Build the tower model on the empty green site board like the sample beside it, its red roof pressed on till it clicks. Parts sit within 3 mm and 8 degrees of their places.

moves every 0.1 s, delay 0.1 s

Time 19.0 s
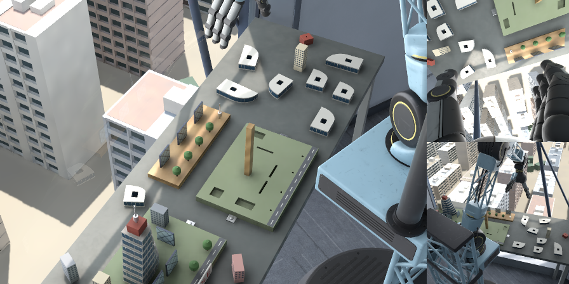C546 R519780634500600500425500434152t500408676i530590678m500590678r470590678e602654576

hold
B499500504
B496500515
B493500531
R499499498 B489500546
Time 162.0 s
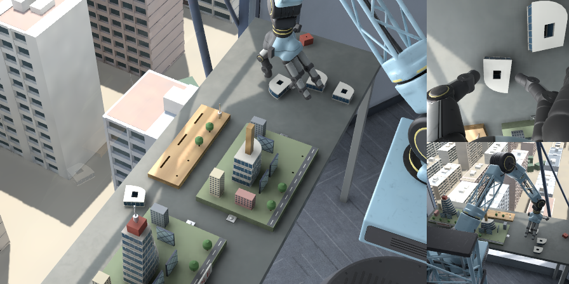C546 R553855663503600498578497438070t500452676i530624657m500545678r470619662e565694594

R500510500t500508500m500492500
R500504500t500511500m500490500
Rt500512500m500489500
Rt500504499i500499501m500496499r500505495
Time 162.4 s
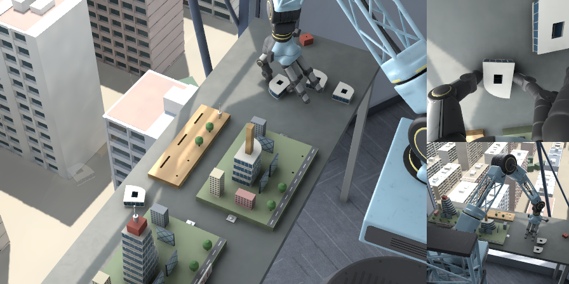C546 R552858663503600499578497438055t500459676i530624657m500537678r470619662e565697596

Rt500505499i500494505m500492498r500502498
Rt500507498i500493506m500488497r500498502
R501498499499498500500i500492506m500489498r500495504
R501492499499494500500t500509499i500492506m500489498r500494504
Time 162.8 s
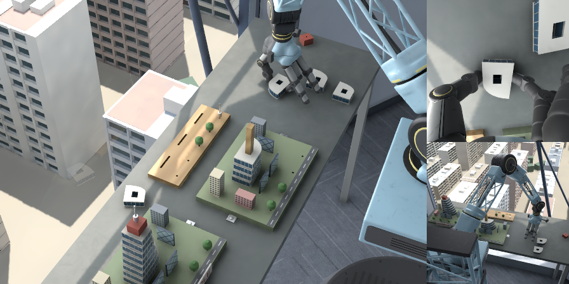C546 R552859663502600499578497438051t500460676i530619662m500535678r470616664e565697596

R501477500500486500500i500492506r500494504
R500460500500476499500i500492505r500494504
R500447500500469500500t500508498i500492505r500493504
R500443499500466500500i500492505m500488497r500493504e529464481
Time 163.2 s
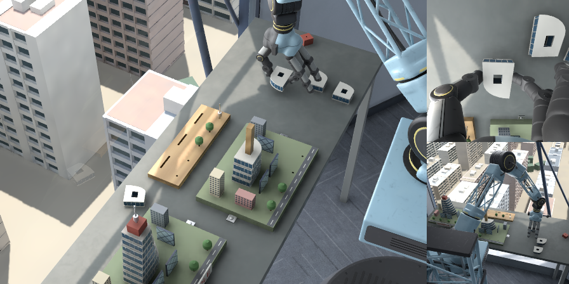C546 R553847662503600499591497459051t500461676i530609669m500536678r470609669e569691593

R501442499499466500500i500492505e531465481
R500441500499466499500i500492505r500494503e530468481
R500441500499465500500
R500442500500465500500
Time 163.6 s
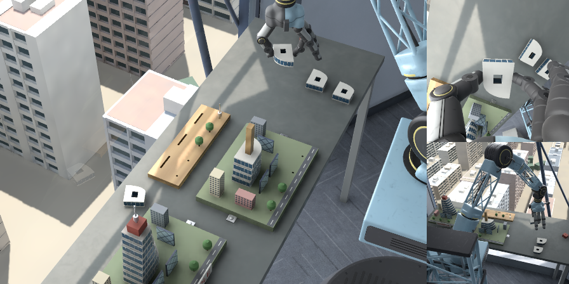C546 R553824662503600501600497507051t500461676i530600674m500536678r470601674e581676585

R500447496500465500500i500499500r500496502
R497454491499466500500
R493469478499466499500
R489484464499465499500i500498501r500498501
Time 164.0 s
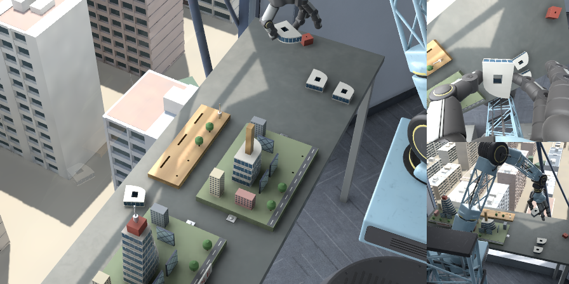C546 R552803660502600503584497554051t500461676i530598675m500536678r470597676e592666577

R484495451499465500500
R483499446499466500500
R484500444499466500500
R483500443499465500500
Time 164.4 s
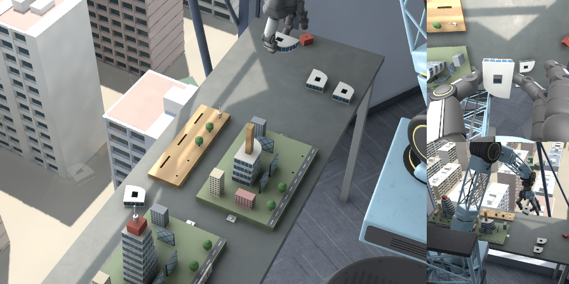C546 R546801640502600504549496587051t500461676i530596676m500536678r470596676e597659567

R483499444499465500500
R483499444499465500500
R483500445499466500500e511492481
R483500444499466500500e511493483
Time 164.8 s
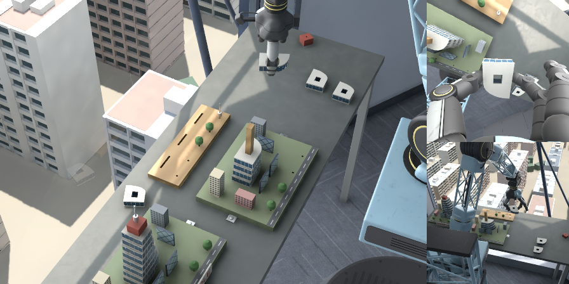C546 R540801617500600504500496600051t500461676i530596676m500536678r470596676e601654557

R483500445499466500500
R483499445499465501500
R483500444499465501500
R483499444499465500500
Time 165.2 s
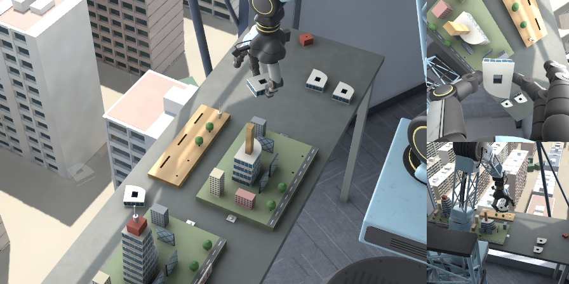C546 R533801595498600504453496588051t500461676i530596676m500536678r470596676e605652549

R483500445499466500500
R483500448499467500500
R487504458499474500500
R491509472499482500500
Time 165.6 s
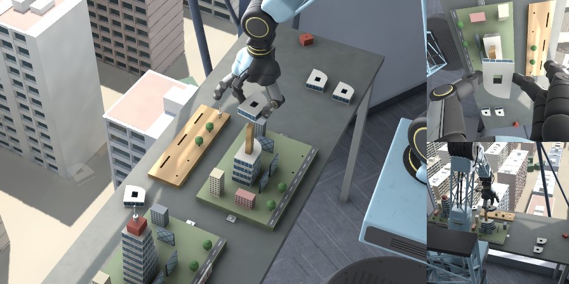C546 R526801573497600503417496556051t500461676i530596676m500536678r470596676e605650543

R496513486499491500500
R499512495
R500508499
hold
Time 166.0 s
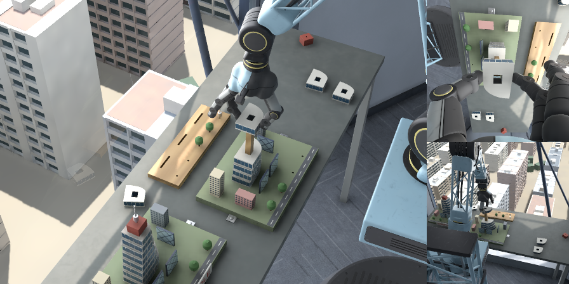C546 R525805567497600502411496546051t500461676i530596676m500536678r470596676e602651544

hold
hold
R500501501
R500502501
R500504500
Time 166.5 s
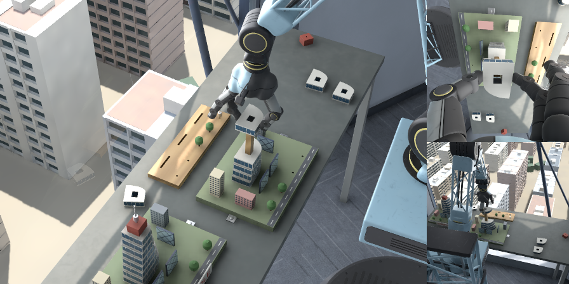C546 R525806567497600501411496546051t500461676i530596676m500536678r470596676e602651545

R500505500
R500505500
R500503500
hold
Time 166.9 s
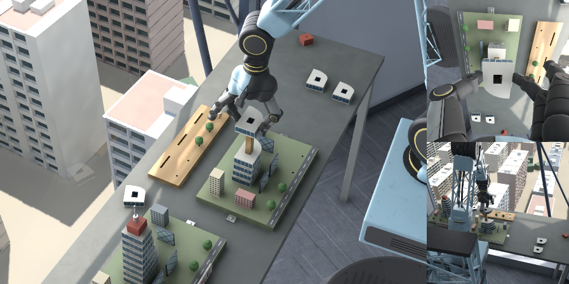C546 R524808567497600501411496546051t500461676i530596676m500535678r470596676e600652546

hold
hold
R500502500
R500506500
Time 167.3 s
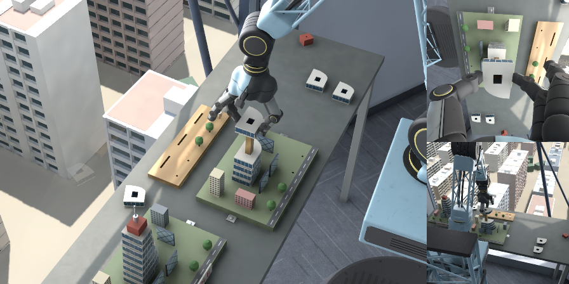C546 R524808567497600501411496546051t500461676i530596676m500535678r470596676e600652546

R501513500
R501520500
R500525500
R500528501
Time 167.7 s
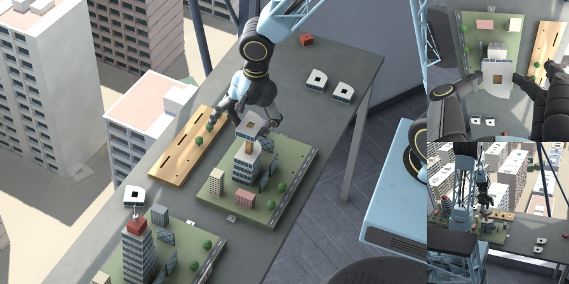C546 R525813567497600501411496546051t500461676i530596676m500535678r470596676e597654549

R500528500
R501528500
R500526500501500501500
R500524500t500506499m500491498r500499500
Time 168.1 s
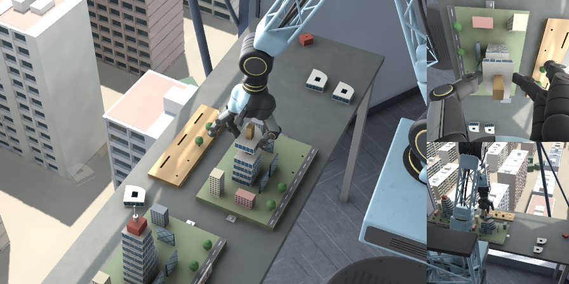C546 R525824567497600501411497546051t500461676i530596676m500535678r470596676e588658554

R500516500t500502500m500497500
R501509501t500499500m500501500r500501500
R501503500500500500500r500501500
Rt500499500m500501500
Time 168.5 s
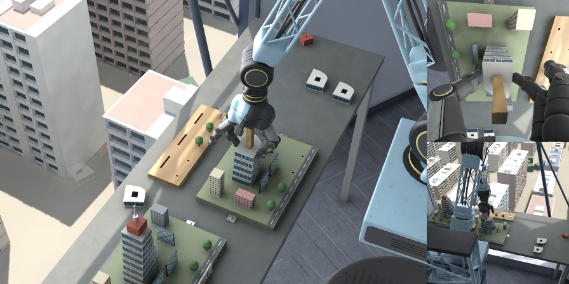C546 R525832567496600502412496546053t500460676i530596676m500536678r470595676e582661556

Rt500499500
Rt500497500m500503500
Rt500493500i500510495m500507500r500509495
Rt500494500i500517490r500516491
Rt500496500i500517490m500504500r500520487
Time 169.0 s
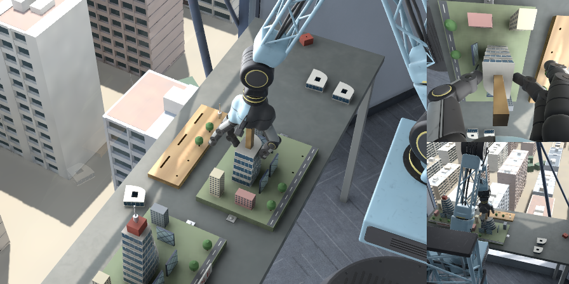C546 R525832567496600502412496546059t500457676i530598675m500540678r470597676e582662556

R500499500t500499500i500515490r500516489
R500494500i500513490r500513490e506497502
R500487500i500510492r500509493
R502477503
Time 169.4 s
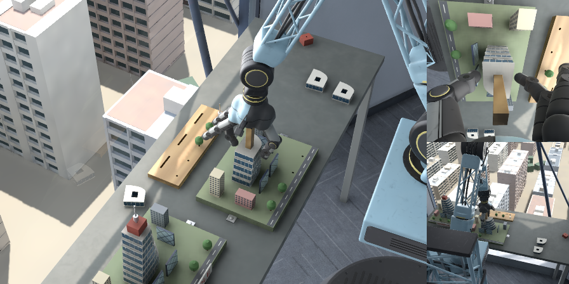C546 R525831567496600502412496546066t500454676i530618663m500544678r470619662e582661556

R504470508i500503497
R511474520r500501499
R519485532500499500500t500498500i500501499m500502500
R526496543
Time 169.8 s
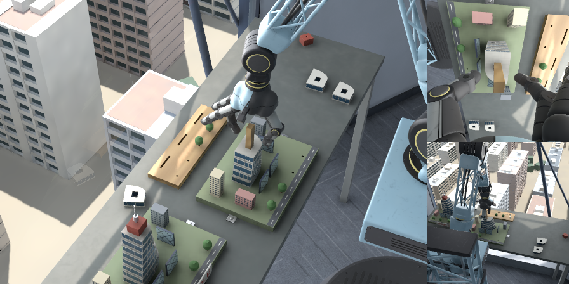C546 R527821571496600502412495546066t500454676i530624658m500544678r470624657e592656554

R528499547499499500500
R529500548
R529500548500499500500r500502498
R529500548501498499500
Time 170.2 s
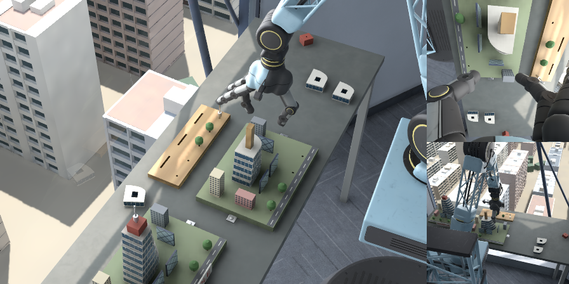C546 R537820589496600501411496545069t500453676i530625657m500545678r470623658e600656561

R529499548
R529500549500499500500
R529500548500499500500e519506522
R529500548
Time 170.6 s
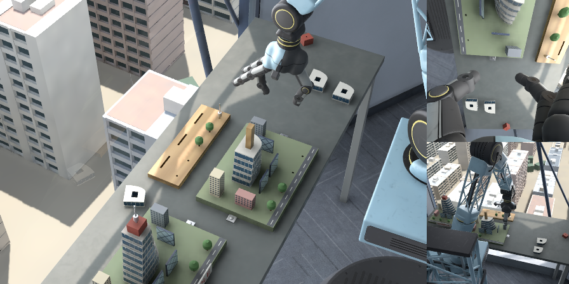C546 R549820609496600501410496543070t500452676i530625657m500545678r470623659e607657568

R529500548501499500500
R529501548
R529504548500499500500
R528514548500499499500
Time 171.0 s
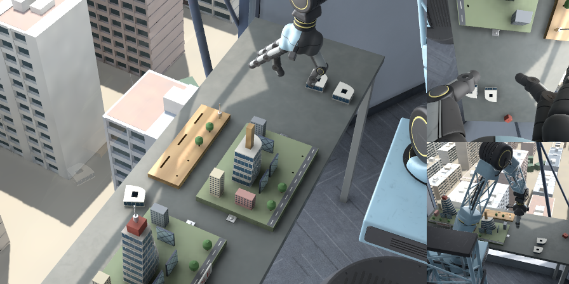C546 R561820628496600501409496542070t500452676i530625657m500545678r470623659e614660577

R529527548
R529541548501499500500
R529550548
R527553545501500500500
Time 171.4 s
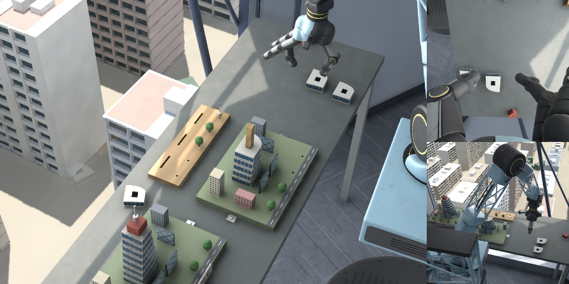C546 R572829648496600500409497540070t500452676i530625657m500545678r470623659e618669592

R524549541e507539544
R517535529e506529530
R510520516e503516516
R503507506e499505505
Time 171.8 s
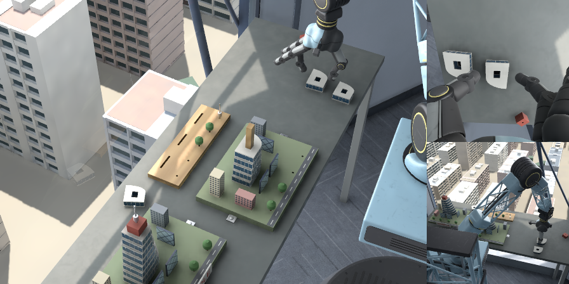C546 R582849665496600500409497541070t500452676i530625657m500545678r470623659e622684610

Re498501501
hold
hold
hold
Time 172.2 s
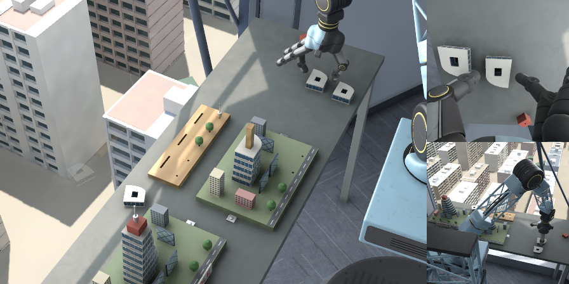C546 R583851667496600501409496540070t500452676i530625657m500545678r470623659e621686612

hold
R499500500
R498501500
R498506500
R499511500
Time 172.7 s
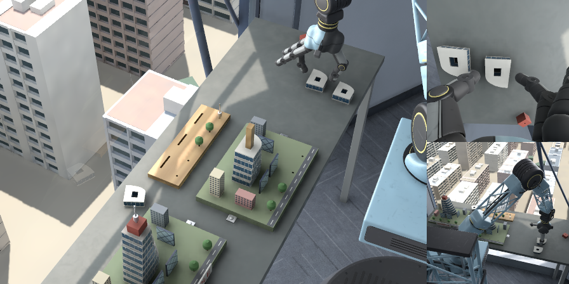C546 R583851667496600501409496540070t500452676i530625657m500545678r470623659e621686612

R500516500501500500500
R501518500t500502500m500498500r500502498
R500514499t500505500m500495500
R500508500t500509500m500492500
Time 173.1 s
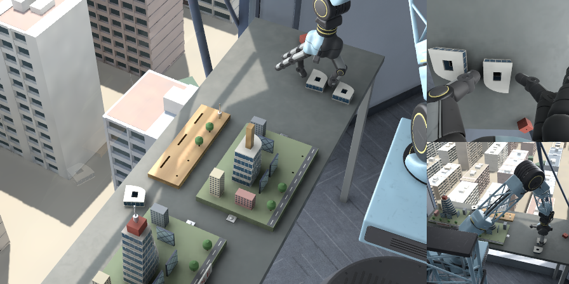C546 R583856667496600502409496540069t500453676i530625657m500545678r470623659e619689615

Rt500511500m500489500
R500501500t500501500m500499500
Rt500504499i500497502m500494499r500501499
Rt500506499i500493506m500491498r500498502
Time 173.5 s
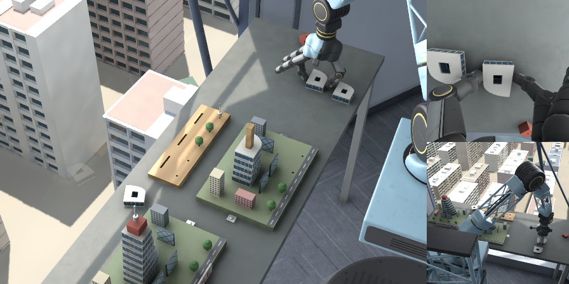C546 R583858667496600502409496541054t500460676i530625657m500537678r470622660e618691616

R500500500t500509499i500493506m500488498r500493505
R500496500i500492506r500492507
R500488500t500509499i500492506m500489498r500492506
R500471499i500492506r500496503
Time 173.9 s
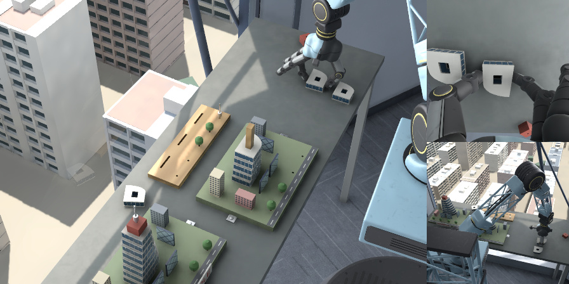C546 R583858667496600502409496540051t500461676i530617663m500536678r470614666e618690615

R498456497i500492505m500488497r500496503
R492446487i500492505
R485443475i500492505
R478441463499501500500i500492505
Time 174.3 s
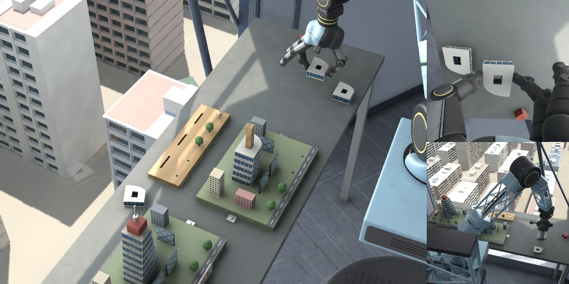C546 R582843665496600502409495540051t500461676i530607670m500536678r470609670e621680606

R473441455
R470442450e498463444
R469442449499501499500e499466442
R470442449
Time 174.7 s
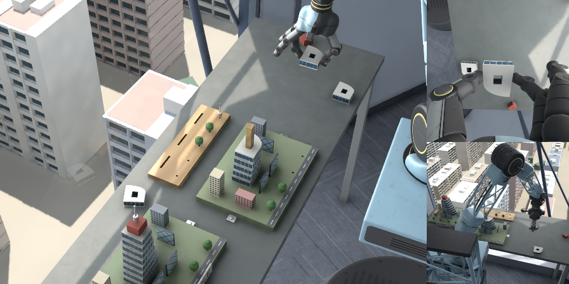C546 R570816645496600503409495541051t500461676i530599675m500536678r470608670e620660578

R470444450499502500500
R469453449
R469464449
R469480450498501500500
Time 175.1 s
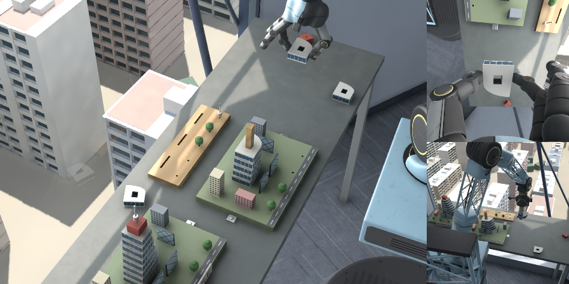C546 R560797627497600503410495543051t500461676i530599675m500536678r470608670e620652560

R470492450
R470500450499501500500
R469500450499501500500
R470500449499501500500
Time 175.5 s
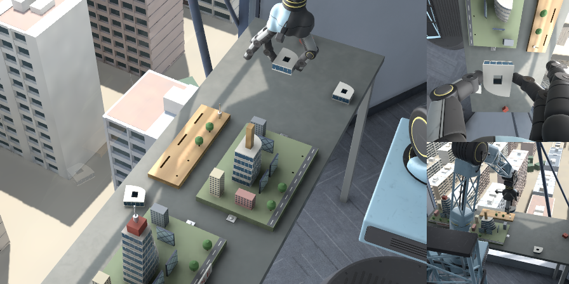C546 R548792607497600502411496544051t500461676i530599675m500536678r470608670e618649548

R470501450499501501500
R471507450
R471515451
R471527453e479506516
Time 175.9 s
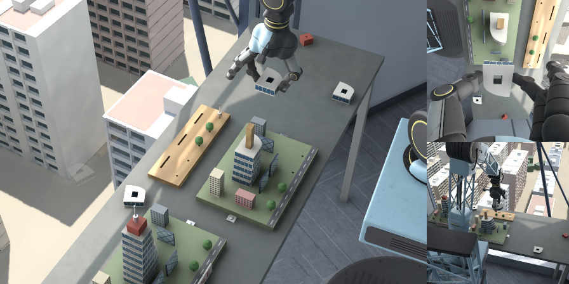C546 R536793586496600502411496546051t500461676i530599675m500536678r470608670e615648543

R474533457
R482528468
R489517481
R496507493
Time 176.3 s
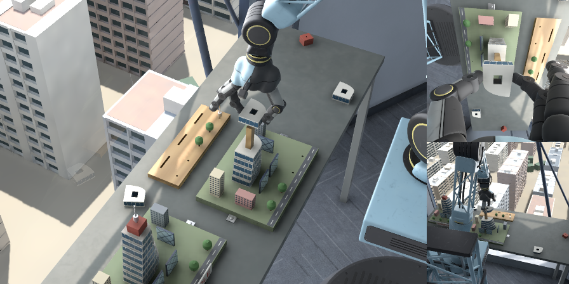C546 R526804569497600502411496546051t500461676i530599675m500536678r470608670e605651549

R499502499
hold
hold
R500500500500500499500
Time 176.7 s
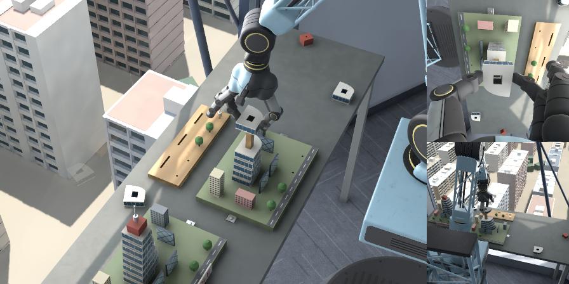C546 R524806567496600501411496546051t500461676i530599675m500536678r470608670e604652550

R500502499501501498500
R500504499
R500506500
R500505500
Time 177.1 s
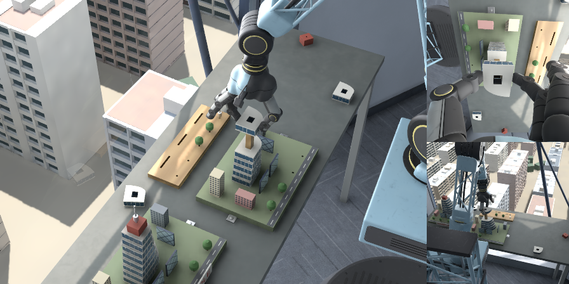C546 R524807567498600502412497547051t500461676i530599675m500536678r470608670e602652550

R500503500
hold
hold
R500502500
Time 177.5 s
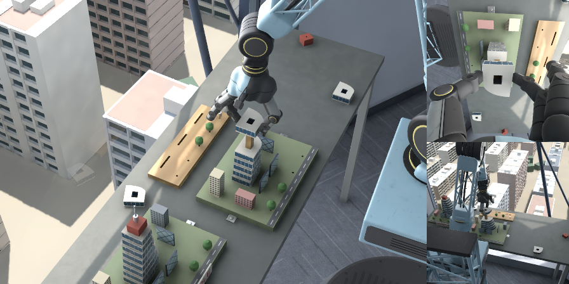C546 R524808567498600502412497546051t500461676i530599675m500536678r470608670e601653551

R500506500
R500513500
R500520500500499500500
R501526500
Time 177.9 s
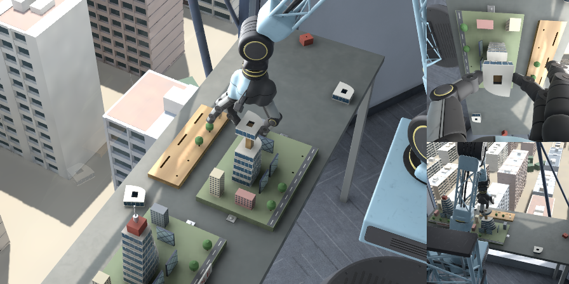C546 R524812567498600502411497546051t500461676i530599675m500536678r470608670e600654552

R500528500
R501527500
R500524500t500506499m500491499
R500516500t500502500m500497500
